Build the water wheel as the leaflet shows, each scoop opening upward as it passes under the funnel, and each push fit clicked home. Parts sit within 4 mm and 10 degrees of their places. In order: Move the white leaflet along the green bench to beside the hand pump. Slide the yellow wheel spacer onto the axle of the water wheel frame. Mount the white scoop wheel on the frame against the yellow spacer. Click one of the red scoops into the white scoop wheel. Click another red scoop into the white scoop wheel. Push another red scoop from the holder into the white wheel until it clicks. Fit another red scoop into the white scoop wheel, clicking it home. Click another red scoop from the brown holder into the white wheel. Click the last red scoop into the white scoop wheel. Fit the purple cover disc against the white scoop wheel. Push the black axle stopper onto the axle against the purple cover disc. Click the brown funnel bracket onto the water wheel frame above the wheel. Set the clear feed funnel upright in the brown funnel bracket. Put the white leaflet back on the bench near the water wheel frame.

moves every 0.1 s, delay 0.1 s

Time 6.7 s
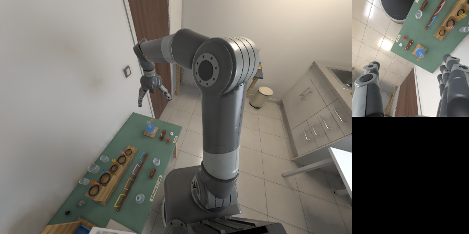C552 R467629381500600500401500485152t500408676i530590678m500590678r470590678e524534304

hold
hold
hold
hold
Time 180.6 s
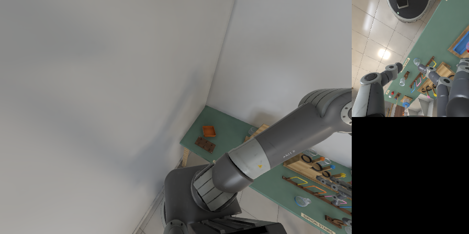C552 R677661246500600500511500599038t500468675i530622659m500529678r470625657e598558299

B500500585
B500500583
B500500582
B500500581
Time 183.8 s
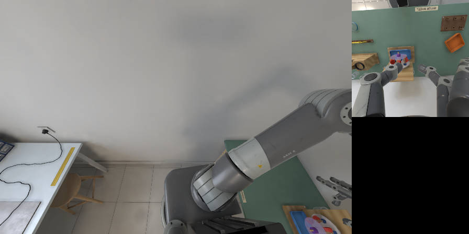C552 R677661245500600500511500599038t500468675i530622659m500529678r470625657e600558293

B431500500
B430500499
B431500499
B433500499
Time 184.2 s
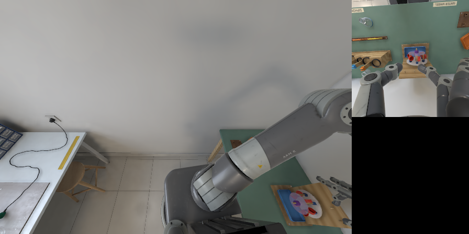C552 R677661245500600500511500599038t500468675i530622659m500529678r470625657e600558293

B436500500
B440500500
B446500500
B452500499
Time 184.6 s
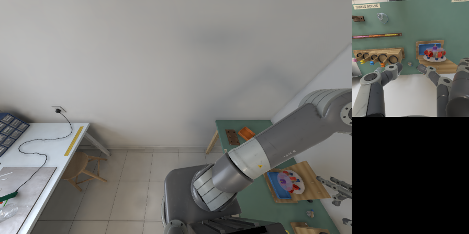C552 R677661245500600500511500599038t500468675i530622659m500529678r470625657e600558295

B459500499
B466500500
B474500500
B482500500
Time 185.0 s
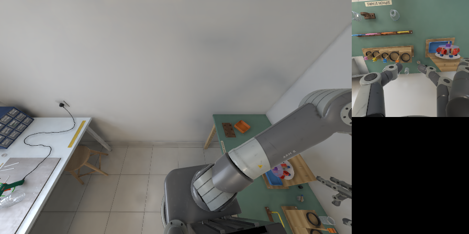C552 R677661245500600500511500599038t500468675i530622659m500529678r470625657e599558297

B490500500
B497500497
B500500488
B501500476
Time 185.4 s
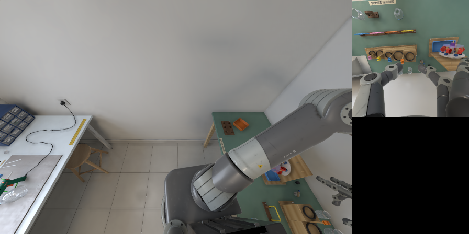C552 R677661245500600500511500599038t500468675i530622659m500529678r470625657e600558297

R500500498 B500500463
B500500451
B500500442
R500500499 B500500435
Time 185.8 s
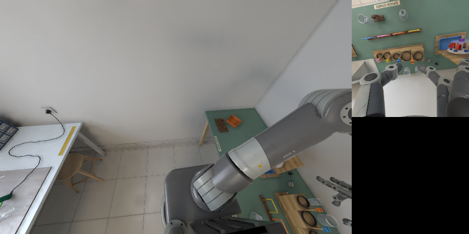C552 R677661245500600500511500599038t500468675i530622659m500529678r470625657e601558296

B500500429
B500500425
B500500424
R499499500 B500500426
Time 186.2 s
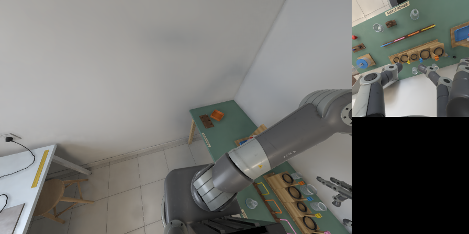C552 R677661245500600500511500599038t500468675i530622659m500529678r470625657e601558295

B500500429
B500500434
B500500442
B500500452
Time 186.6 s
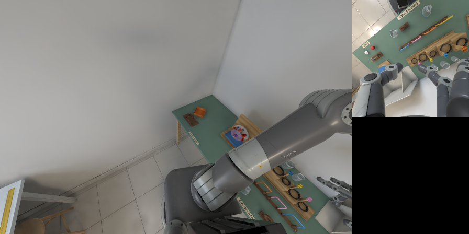C552 R676661245500600500511500599038t500468675i530622659m500529678r470625657e600558297

R500500501 B500500463
B500500475
R500500501 B500500488
R500500502
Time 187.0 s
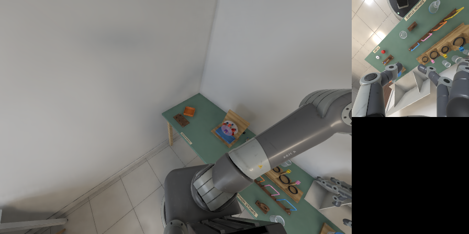C552 R677661245500600500511500599038t500468675i530622659m500529678r470625657e600558297

hold
hold
hold
R505505516501499501500
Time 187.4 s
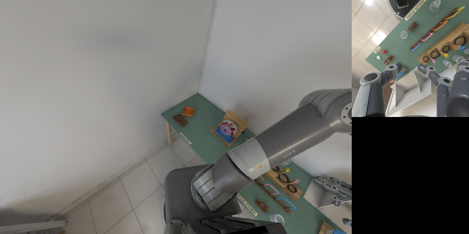C552 R677661245500600500511500599038t500468675i530622659m500529678r470625657e599558297

R510511533503497502500
R512515547504496502500
R511517554505495502500
R508519558506494503500
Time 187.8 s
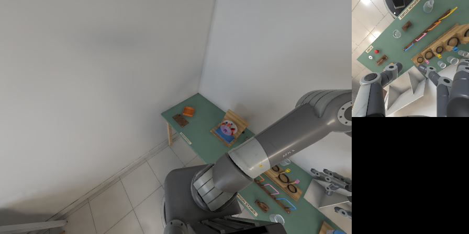C552 R680666261497600504507496600038t500468675i530622659m500529678r470625657e601562301

R506519560506494503500
R504520559507494503500
R502520559508493503500
R500520558508493503500
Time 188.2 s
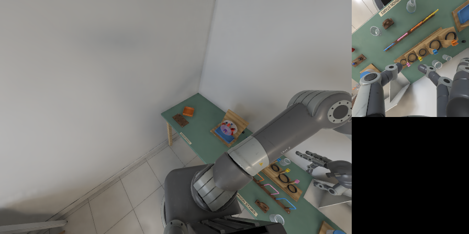C552 R683675287492599513497487599038t500468675i530622659m500529678r470625657e603568306

R498521559508492503500
R497522559509492502500
R496522559509492502500
R494522558509491502500
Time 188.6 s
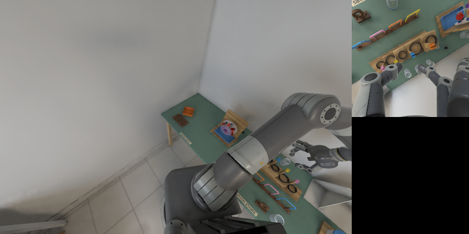C552 R682683310486597522488477596038t500468675i530622659m500529678r470625657e604573310

R493522557509490501500
R492523557508490500500e504517509
R490524557507491499500
R489525557506491498500
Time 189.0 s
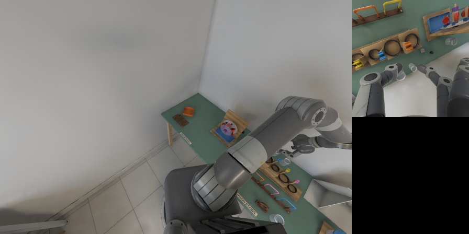C552 R678695339479593531473464589038t500468675i530622659m500529678r470625657e606583316

R489526557505490497500
R487528556502489496500
R486529555500489494500
R485531554497490491500
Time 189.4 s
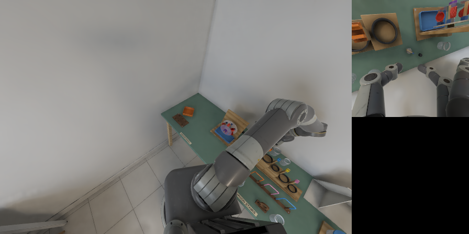C552 R673707364478592532458461582038t500468675i530622659m500529678r470625657e604594326

R485533552494490489500
R485536549490489488500
R486538544487490488500
R488538534487491488500
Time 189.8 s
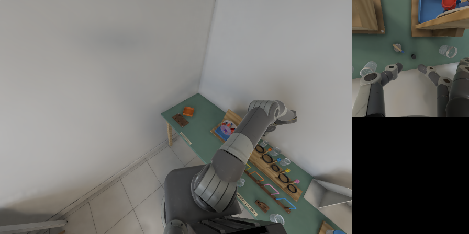C552 R666722386487598518440478577038t500468675i530622659m500529678r470625657e594611339

R492534522489492490500
R496524511492495493500
R499516504495498495500
R500509502498499497500
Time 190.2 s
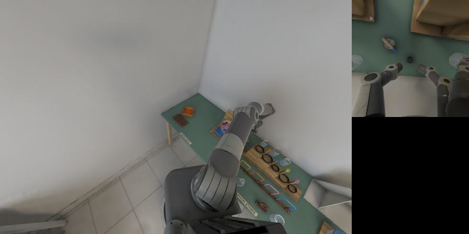C552 R663735394498600502431497572038t500468675i530622659m500529678r470625657e589625343

R500505501499499498500
R501502500
hold
hold
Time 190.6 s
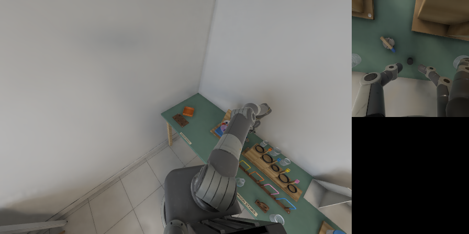C552 R663737395500600500430500572038t500468675i530622659m500529678r470625657e589626344

hold
hold
R501511500499500500500
R501522501
R501522500
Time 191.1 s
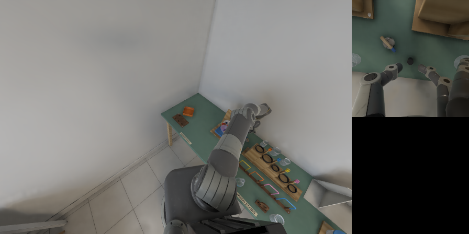C552 R664740395500600499430501572038t500468675i530622659m500529678r470625657e591632342

R500513501
R500507500
R500505500
hold
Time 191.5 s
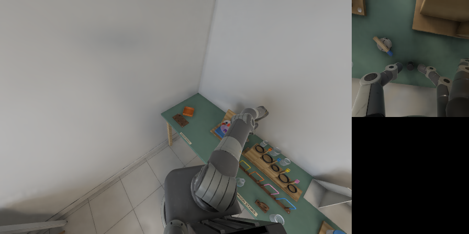C552 R664746395500600499430501572038t500468675i530622659m500529678r470625657e592636341

hold
hold
Rt500503500i500503497m500497500
Rt500504500m500496500
Rt500504500
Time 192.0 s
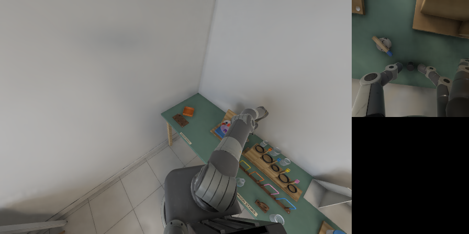C552 R664746395500600500430500572036t500469675i530622660m500528678r470625657e592636341

Rt500504500i500503497m500496500
Rt500504500m500496500
Rt500504500
Rt500504500m500496500
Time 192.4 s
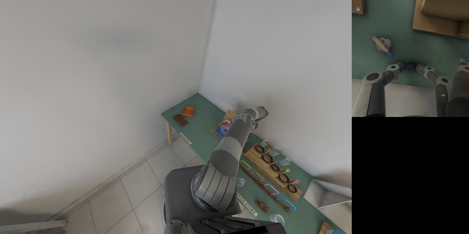C552 R664746395500600500430501572026t500474675i530621660m500523678r470625657e592636341

Rt500504500m500496500
Rt500504500m500496500
Rt500504500m500496500
Rt500504500m500496500
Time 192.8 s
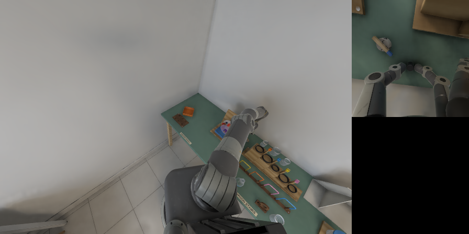C552 R664746395500600500430501572019t500477675i530621660m500519678r470625657e592636341

Rt500504498i500503497m500492497r500499501
Rt500517493i500500499m500473487r500495504
Rt500529485i500497503m500457474r500493506
Rt500532483i500494504m500454470r500493506
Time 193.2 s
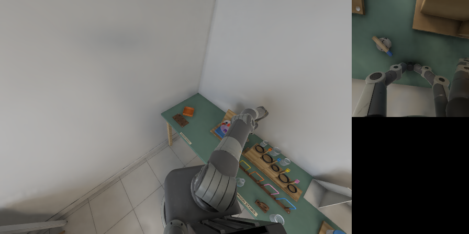C552 R664746395500600500430501572014t500480675i530619662m500517677r470623658e592636341

Rt500532483i500494504m500454470r500492506
Ri500493505r500492506
Ri500492505r500492506
Ri500492505m500453470r500492505
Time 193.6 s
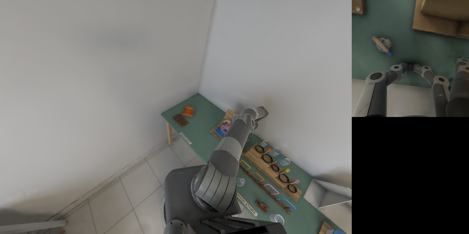C552 R664746395500600500430501572012t500481674i530611668m500516677r470613667e592636341

R500499500i500493504r500492505
R500492500i500493504r500494504
R500484500i500494503r500493504
R500475500i500495502r500496502
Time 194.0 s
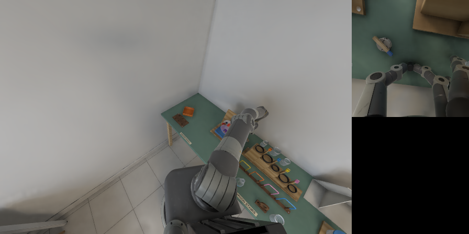C552 R663745395500600500430501572012t500481674i530603673m500516677r470605672e591635341

R500469498500501501500
R500459498501502500500i500496502r500498501
R501451495502504500500e490451505
R502443492503506500500r500497501
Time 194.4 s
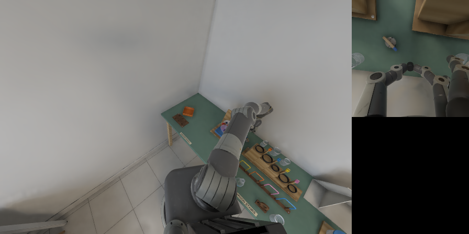C552 R664729394501600501432499573012t500481674i530597676m500516677r470600674e586616345

R503440487504508499500
R503439482505510499500
R501440477507513500500r500497501
R499443470510518500500
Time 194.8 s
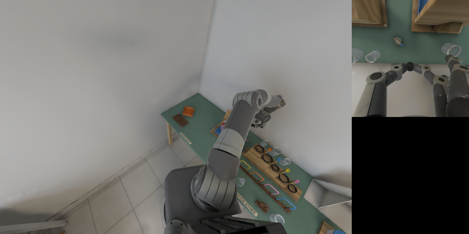C552 R665702388503600509442494582012t500481674i530595676m500516677r470597675e580590343

R496448467512522500500
R491460467514526500500
R486472471515528501500
R484484474516528502500
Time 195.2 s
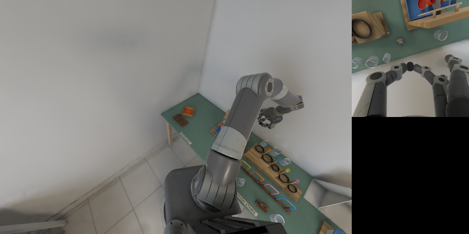C552 R662682375510596527474476594012t500481674i530595677m500516677r470595676e570566335

R481491479516528503500
R479498482516528504500
R477502485516527504500
R478506488515524504500e498479478
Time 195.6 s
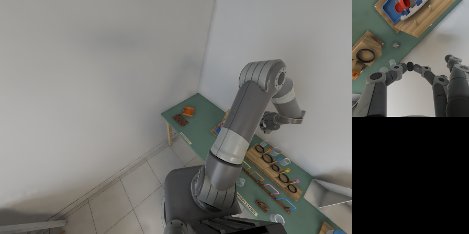C552 R654679366522587544516452586012t500481674i530595677m500516677r470595676e565552324

R479507491514522504500e500484482
R480508493513521504500
R480510495512520504500
R480510496513519504500e491503509
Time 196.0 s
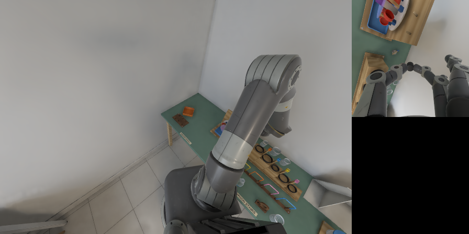C552 R645682363533579552545438564012t500481674i530595677m500516677r470595676e564548320

R480511496514519504500e484510520
R478513497514520504500e478517529
R476515499515521504500e474522533
R475516500517522503500e471529537
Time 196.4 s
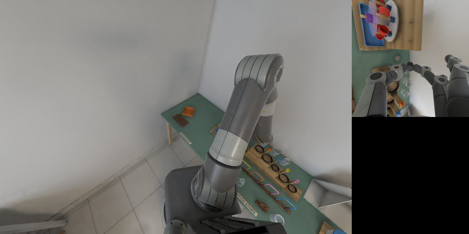C552 R636687361545570556565432534012t500481674i530595677m500516677r470595676e555554330

R474518500518523503500e466535539
R473519501518522503500e460540539
R471520503519521503500e454546536
R470521504520520502500e448551532
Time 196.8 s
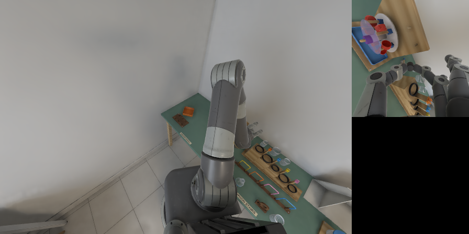C552 R625695361560558555573433492012t500481674i530595677m500516677r470595676e539570346

R469523505520519501500e437558527
R469524507521518500500e429563519
R468526509523516499500e422569509
R467527509524514498500e418574496
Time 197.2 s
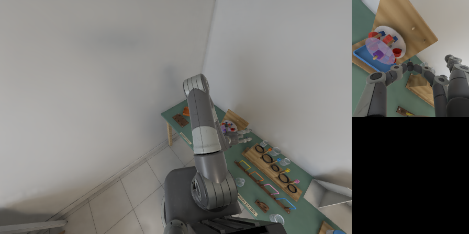C552 R612704362574543552567443452012t500481674i530595677m500516677r470595676e510595354

R465529511526511497500e427573487
R464532513529508497500e443572482
R469531512530504497500
R478526511528500497500
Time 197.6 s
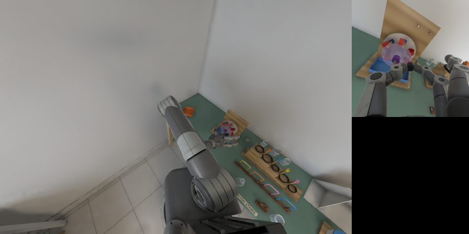C552 R600714366582523552557463427012t500481674i530595677m500516677r470595676e489618349

R486518509522497497500
R494510506514496498500
R499504503507497499500
R501501502504498500500
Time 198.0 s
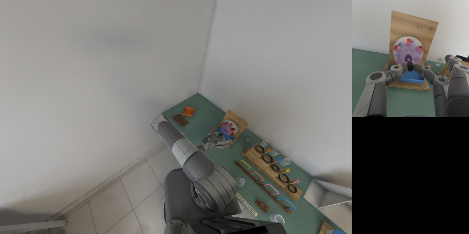C552 R593722370581501558558487420012t500481674i530595677m500516677r470595676e479643341

hold
hold
hold
hold
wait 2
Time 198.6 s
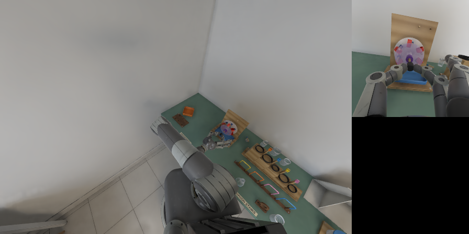C552 R593722371580499559559489420012t500481674i530595677m500516677r470595676e479644340

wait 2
R507501506501500500500
R513501512501501499500
R513500511e513499509
R509500508
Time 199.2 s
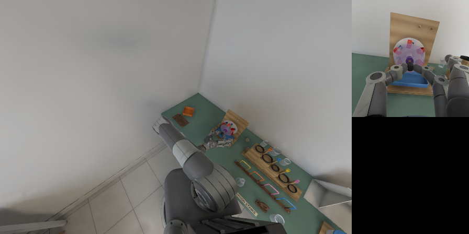C552 R597722374581498559558489419012t500481674i530595677m500516677r470595676e482645342

R508500506
R508500506
R508500506
R507500506
